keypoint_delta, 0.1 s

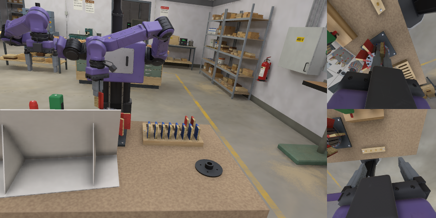R -523 226 952, 0 100 0, -98 0 -19, 94. L -278 315 950, 0 100 0, 60 0 80, 11. Base. Camera 515, 4 36 93, 99 -10 0

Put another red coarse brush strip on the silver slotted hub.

R500500500 L500525500493500491506500508 B500500500
